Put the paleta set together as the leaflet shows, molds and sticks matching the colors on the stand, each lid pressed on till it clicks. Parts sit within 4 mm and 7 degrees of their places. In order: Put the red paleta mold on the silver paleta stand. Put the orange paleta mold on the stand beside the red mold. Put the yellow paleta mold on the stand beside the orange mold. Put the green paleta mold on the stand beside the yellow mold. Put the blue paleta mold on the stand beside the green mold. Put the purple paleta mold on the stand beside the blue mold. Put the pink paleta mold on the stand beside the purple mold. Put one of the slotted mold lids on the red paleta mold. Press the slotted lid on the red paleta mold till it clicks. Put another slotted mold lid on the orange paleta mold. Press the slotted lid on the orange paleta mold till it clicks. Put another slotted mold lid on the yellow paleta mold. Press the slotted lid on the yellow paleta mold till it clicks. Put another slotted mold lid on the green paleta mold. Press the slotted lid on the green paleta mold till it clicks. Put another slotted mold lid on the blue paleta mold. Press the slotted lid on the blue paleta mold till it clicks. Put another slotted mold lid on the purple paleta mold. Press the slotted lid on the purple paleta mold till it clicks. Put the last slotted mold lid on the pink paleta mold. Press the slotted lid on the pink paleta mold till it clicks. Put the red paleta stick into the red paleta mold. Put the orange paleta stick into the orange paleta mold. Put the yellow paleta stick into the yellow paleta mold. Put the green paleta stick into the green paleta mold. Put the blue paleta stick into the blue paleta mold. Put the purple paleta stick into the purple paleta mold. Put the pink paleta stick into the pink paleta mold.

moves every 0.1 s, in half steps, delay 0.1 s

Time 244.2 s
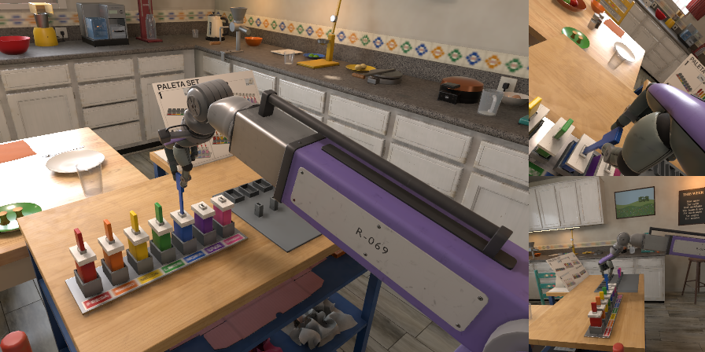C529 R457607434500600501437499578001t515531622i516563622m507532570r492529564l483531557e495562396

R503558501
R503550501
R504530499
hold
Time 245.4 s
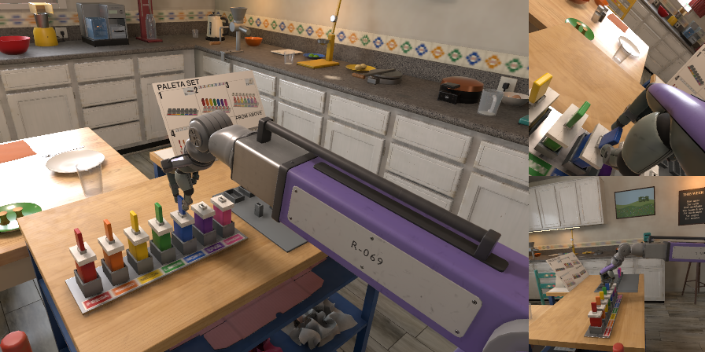C529 R457618434500600501438499578004t515529622i516565623m507532570r492529564l483531556e495571396

Rt500497499i499503500r501500500
Rt500494499i499507500m500500504r500500503l500500502
Rt500496500i499505500m500501507r500501505l500500508
Ri500503500m499502512r499501505l500500510
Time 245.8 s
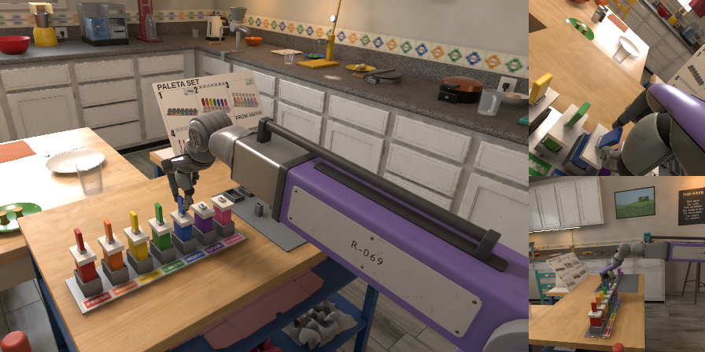C529 R457618434500600501437499578010t515526621i515569623m507532572r492529566l483531558e495571396

Rl500500505
Rm499502506r499501503l500500505
Rm500501503r500501503l500500504
Rm500501503r500501503l501500504
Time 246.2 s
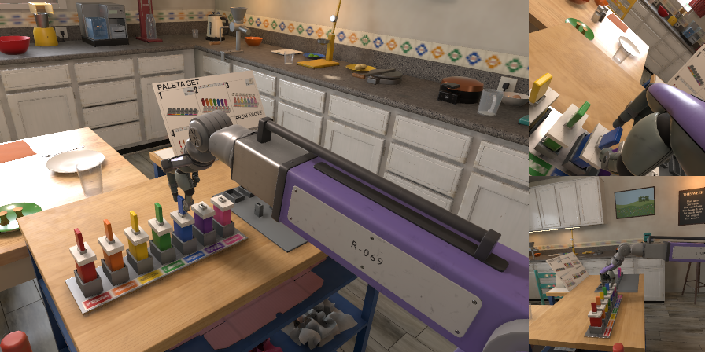C529 R457618434500600501437499578013t515524622i515571623m506535583r491530573l482531566e495571396

Rm500501503r500501503l501501502
Rm500501503r500501503l501501502
Rm500501502l500501502
Rl500501502
R503484501t500498500i500502500
R503458501l500501501
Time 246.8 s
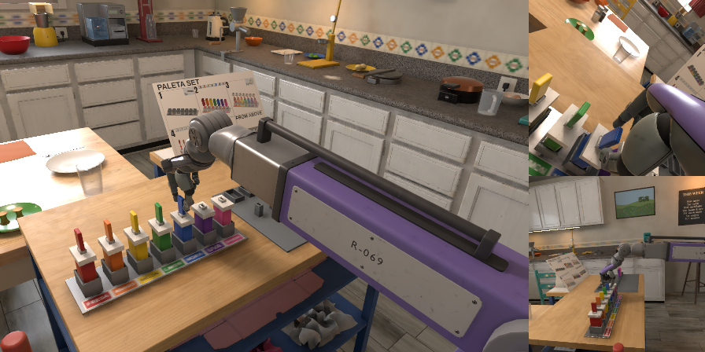C529 R457617434500600501437499578014t515524622i515571623m506536587r492532578l482532570e495570396

R518442512
R546448537
R575464561
R591482574500498500500
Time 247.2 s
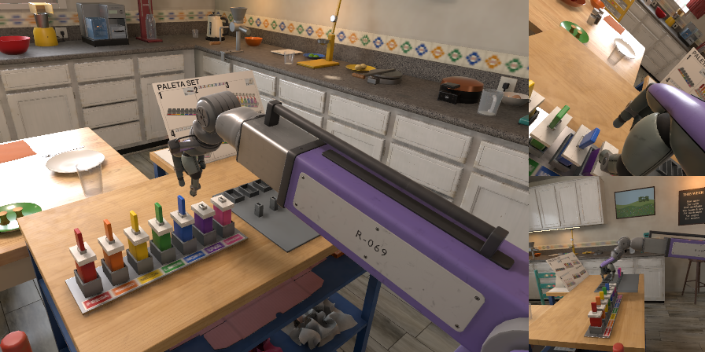C529 R464608440500600501437499578017t515523622i515573623m506536587r492532578l482532570e501563401

R597492580
R600500583
R599502581
R597504580500500500500
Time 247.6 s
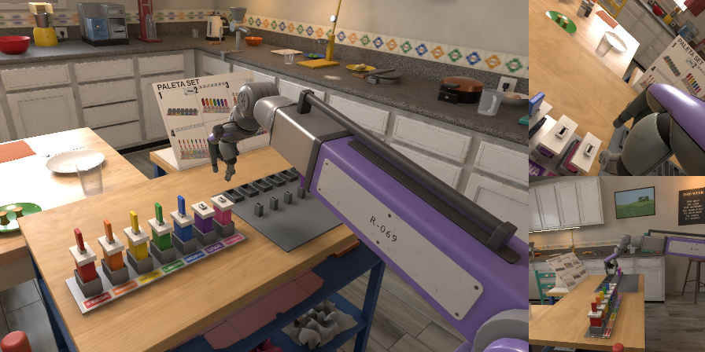C529 R480608453500600501437499577017t515523622i515573623m506536587r492532578l482532570e512562411

R599504581
R597506582499498498500
R596506581
R597504580
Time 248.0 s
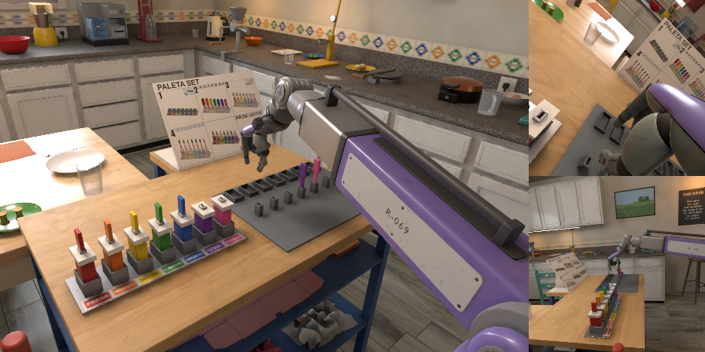C529 R499609469500600500436500577017t515523622i515573623m506536587r492532578l482532570e527563425

R599506579
R599508581
R597510580500500500500
R597514580
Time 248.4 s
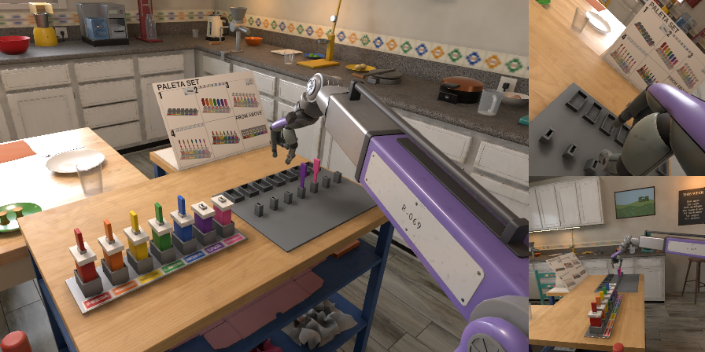C529 R517610485500600500436500577017t515523622i515573623m506536587r492532578l482532570e542564440

R586520570
R566528553502498499500
R540524531
R519514514
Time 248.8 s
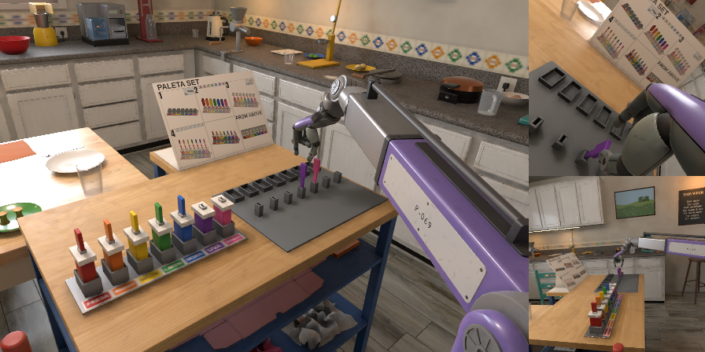C529 R532615497500600500435500576017t515523622i515573623m506536587r492532578l482532570e556567453

hold
hold
hold
hold
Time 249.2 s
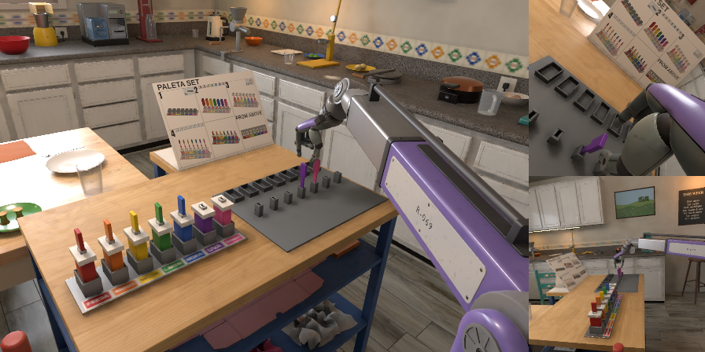C529 R533616499500600500435500576017t515523622i515573623m506536587r492532578l482532570e558568455

hold
R498496497
hold
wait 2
R501518502500502500500
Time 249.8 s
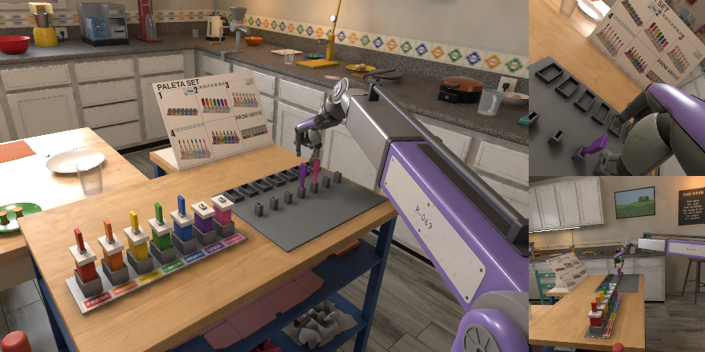C529 R533616498500600500435500576017t515523622i515573623m506536587r492532578l482532570e557568455

R499538503t501502500i500499500
R499550503498502501500t500505500i500496500
R500544500t500505500i500496500
R502526499t500505500i500495500
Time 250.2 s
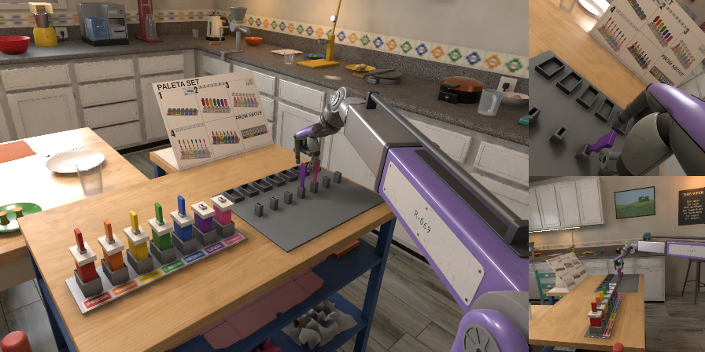C529 R533624499500600499436500577011t515526622i515570623m506536587r492532578l482532570e557575455

Rt500504500i500495500
Rt500504500i500495499
Rt500504500i501495499
Rt500499500i500502500
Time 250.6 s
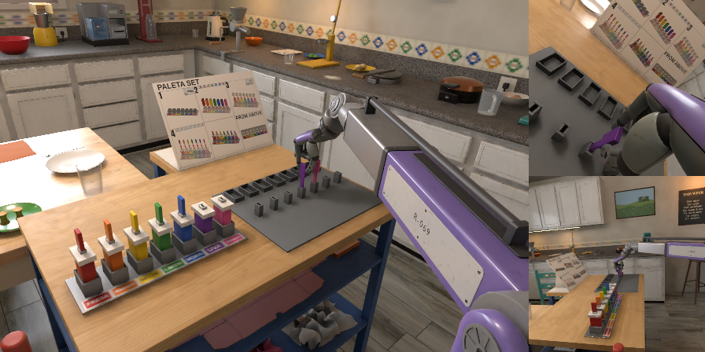C529 R533625499500600499436500577006t515530622i515565622m506536587r492532578l482532570e557576455

Rt500505498i500497500m500500499r500499499l501500500
Rt501511496i501490498m500498496r500499496l501499497
Rt501514495i502485497l502499496
Rm500498496r500499496
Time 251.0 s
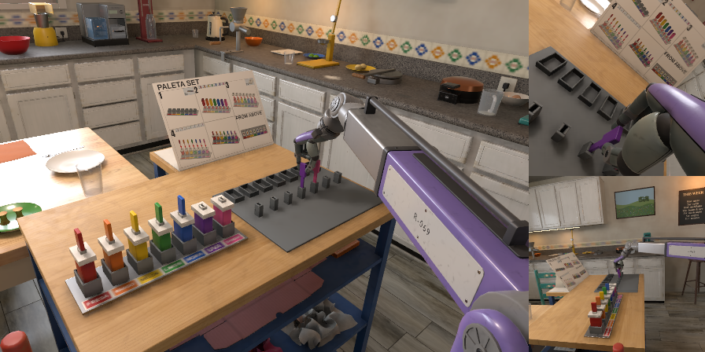C529 R533625499500600499436500577003t515532621i515564622m506535584r492531575l482531568e557576455

Rm500498496r500499496l502500496
Rt502514496i502487497m500498496r500499496l501499496
R502488499t502515495m500499496r500499496l501499496
R502468499m501499496r500499496l501499496
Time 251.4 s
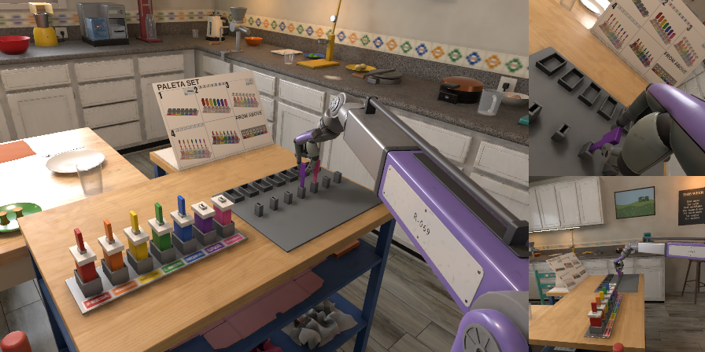C529 R533625499500600499436500577002t515531622i516563622m506533580r492530572l483531563e557576455

R502450499m501499496r500499496l501500497
R501444497m500499496r500499496l500500497
R496442493m500499496r500499496
R486442485
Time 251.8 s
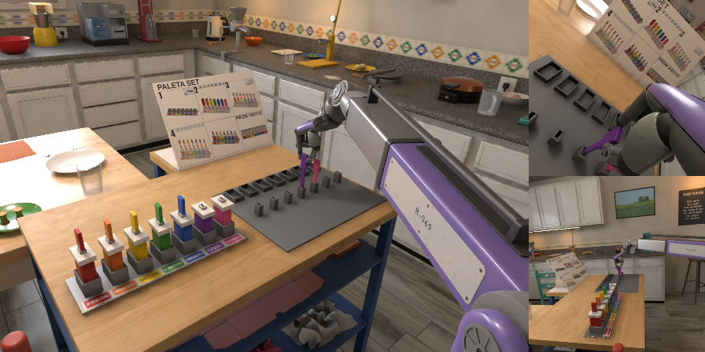C529 R532615499500600499436500577001t515531622i516563622m507532574r492528567l483530558e557568455

R466446470m500500497r500500497l500501499
R443454449
R423462433501502502500
R413468425m500501498r499501498
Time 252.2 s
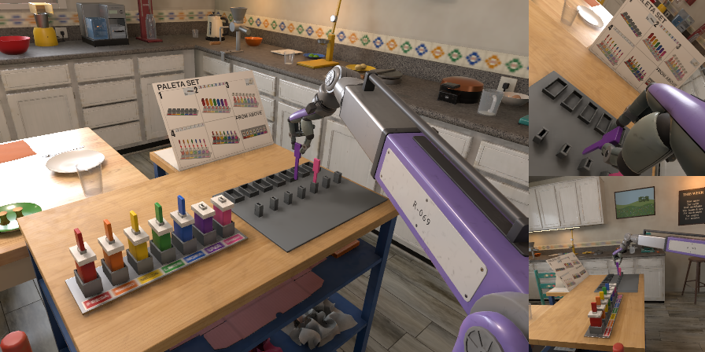C529 R525607492500600500436500577001t515531622i516563622m507532572r492528565l483531557e552561451

R412474424
R413476425
R415480424
R412480424501502502500
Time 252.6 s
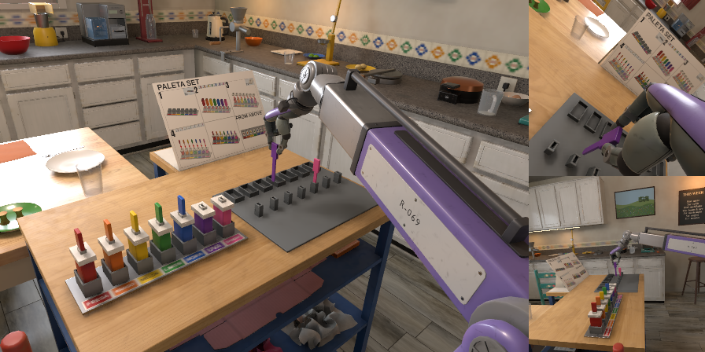C529 R508602478499600500437500577001t515531622i516563622m507533570r492529564l483531557e538558437

R412480424
R412480424
R415482424
R412482424499500503500
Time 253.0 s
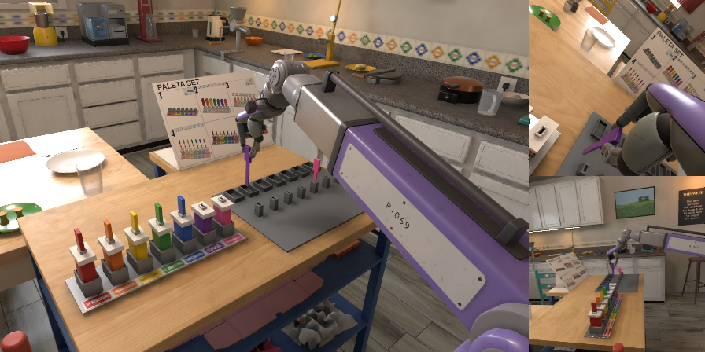C529 R491599463499600501438499578001t515531622i516563622m507533570r492529564l483531557e525555423

R412484424
R412490424499502503500
R425500432
R443510449
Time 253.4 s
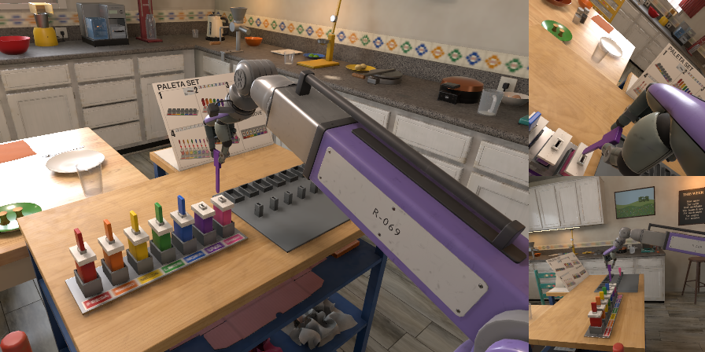C529 R472597447498600501438498579001t515531622i516563622m507533570r492529564l483531557e508553408

R465514468500500500500
hold
R497502495
hold
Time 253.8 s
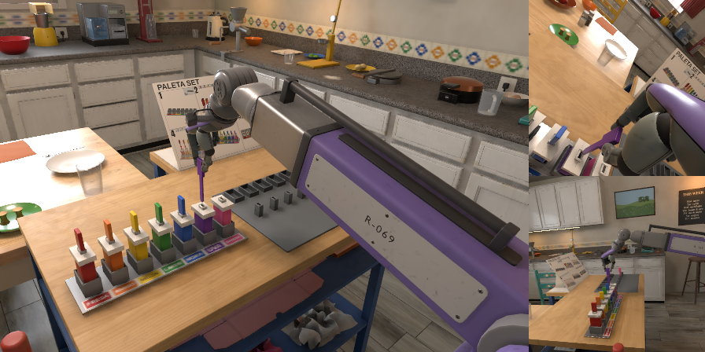C529 R467599443498600501439498579001t515531622i516563622m507533570r492529564l483531557e504555404

hold
hold
hold
R506498501
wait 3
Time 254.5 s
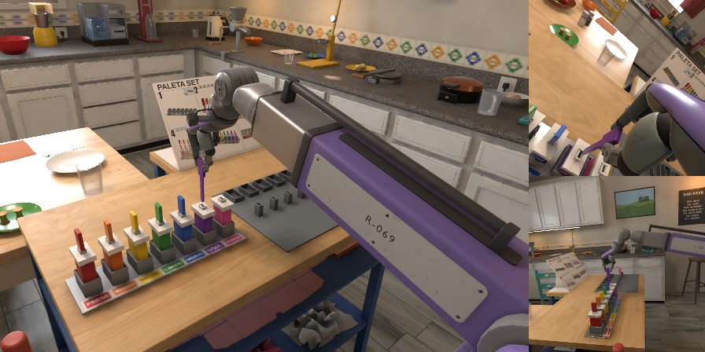C529 R468599443498600501438498579001t515531622i516563622m507533570r492529564l483531557e504555404

R502500499
R502502496497500499500
R502508496
R502516496
R502532499
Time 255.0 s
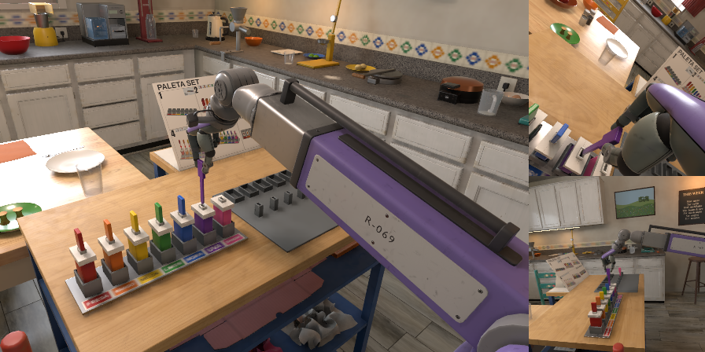C529 R468601443499600500438499579001t515531622i516563622m507533570r492529564l483531557e504556404

R502544499
R503556501t503515495l501500500
R503560501
R503560501
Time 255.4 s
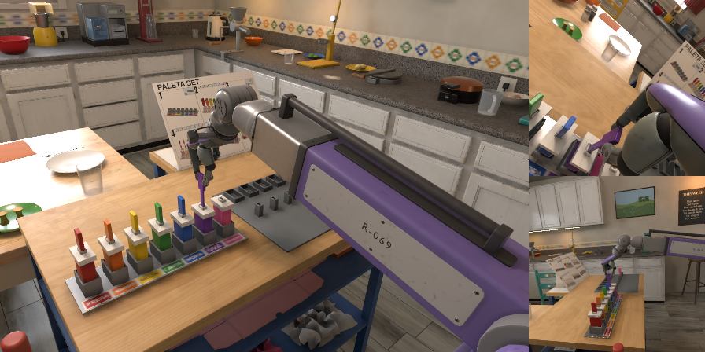C529 R468609443499600500438499579001t515531622i516563622m507533570r492529564l483531557e504562404

R502550499
R502530499
R502512499
hold
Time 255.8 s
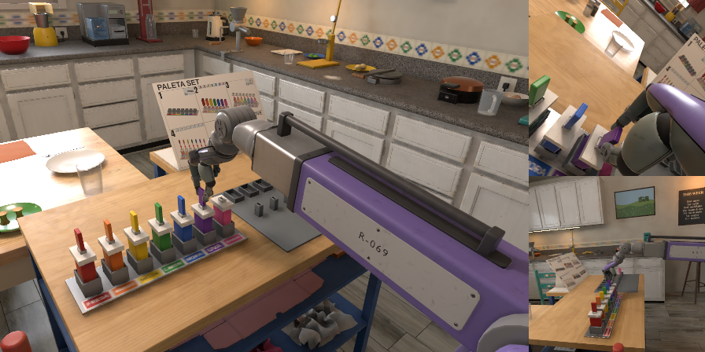C529 R467618443499600500438499579001t516531622i516563622m507533570r492529564l483531556e504571404

hold
Rt501511497i501491498r500500499
Rt500504499i500497499
R502496499t500499500i500501500r499500500l499500500
Rr499500500l499500500
Rt500499500r500501500l501500500
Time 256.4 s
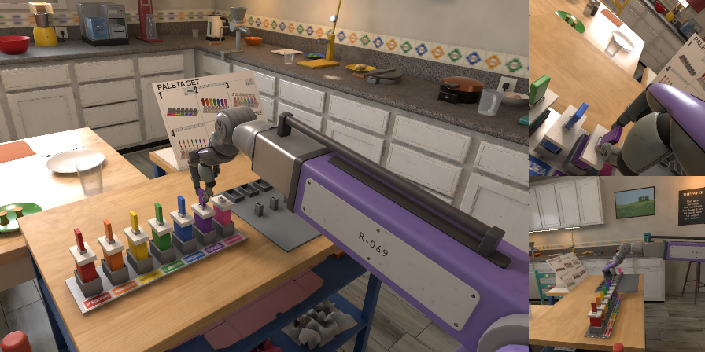C529 R467618443499600500438499579004t516530622i515565622m507533570r492529564l482531556e504570404

Rt500499500i500501500r501500500l501500500
R503498501t500497500i499503501
Rt500494500i499506501m500500504r500500503l500500502
Rt500496500m500501505l500500508
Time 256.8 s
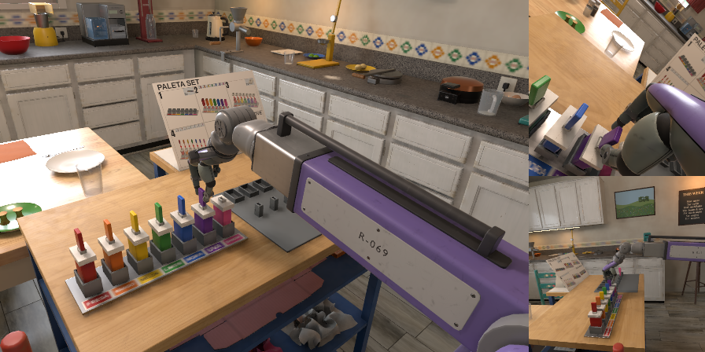C529 R467618443499600500438499579007t515528622i515567623m507533570r492529564l482531556e504570404

Ri500502500m499502511r499501509l500501510
Rm499502507l500500505
Rm500501504r499502505l500500505
Rm500501503r500501503l500500505
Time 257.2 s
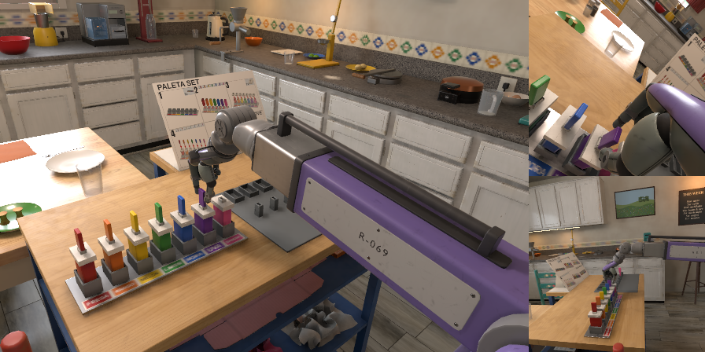C529 R468618443499600500438499579013t515525622i515570623m506534580r491530573l482531565e504570404

Rm500501503r500501503l500501506
Rm500501503l501501502
Rm500501503r500500502l501501502
Rm500501503r500500501l500501501
hold
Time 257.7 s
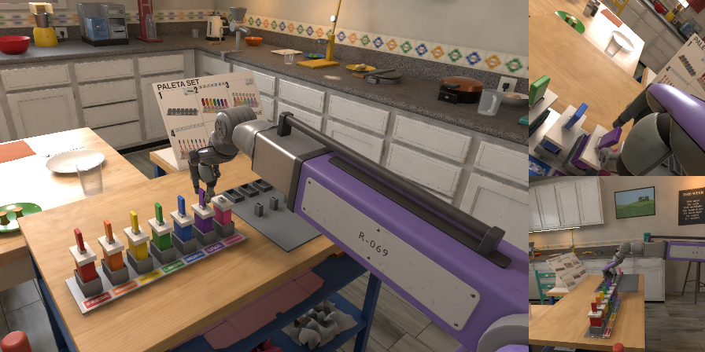C529 R468618443499600500438499579014t515524622i515570623m507536585r491531578l482532570e504570404

Rm500501502
hold
R502484499t500498500i500503500
R502458499
R518442512500498500500
R548448538
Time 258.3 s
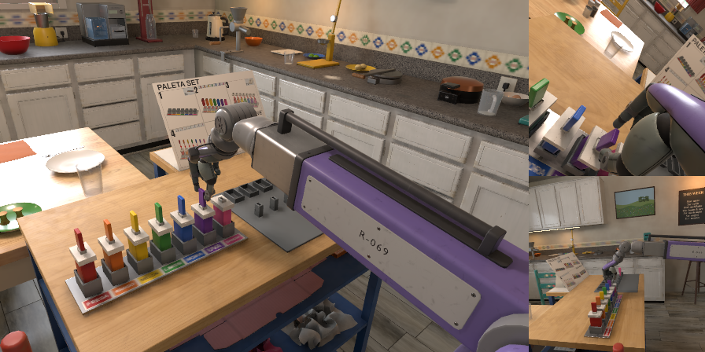C529 R467615443499600500438499579016t515523622i515572623m507537586r491531578l482532570e504568404

R575466561
R591482574
R597492580
R599500581502498499500
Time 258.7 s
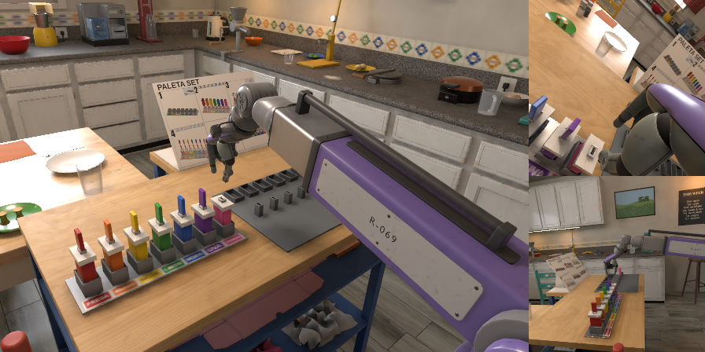C529 R479607452499600500438499578017t515523622i515573623m507537586r491531578l482532570e514562412

R597502580
R599504581
R597504580
R597506580499498498500
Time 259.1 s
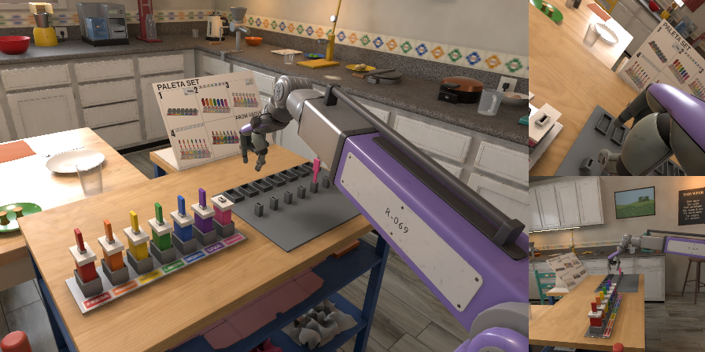C529 R500608470499600500437499577017t515523622i515573623m507537586r491531578l482532570e532562430

R597506580
R600506580
R597506580502500499500
R597508580
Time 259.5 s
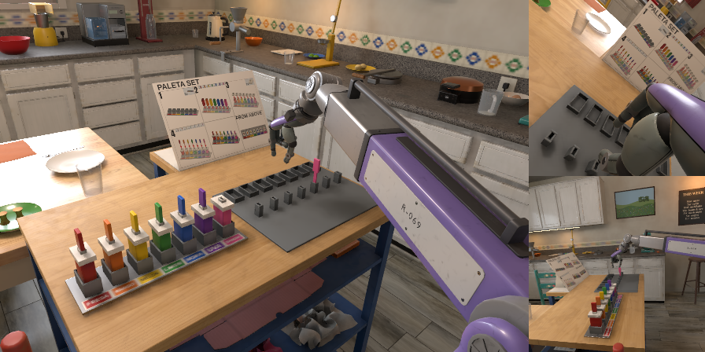C529 R516609484499600499436500577017t515523622i515573623m507537586r491531578l482532570e544563441

R596510578502498499500
R596514578
R585520568
R566528553
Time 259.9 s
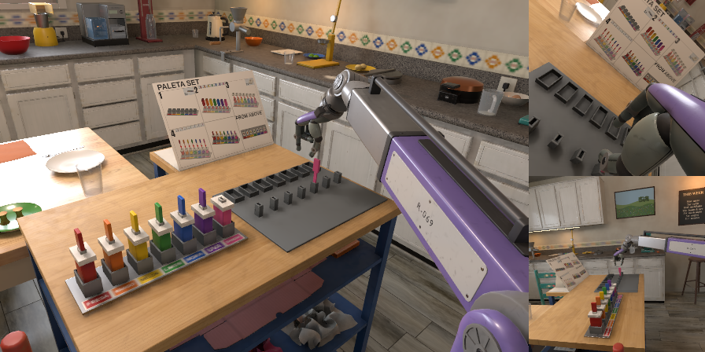C529 R535611499500600500435500576017t515523622i515573623m507537586r491531578l482532570e559564456

R541526530
R519512514
R506502501
hold
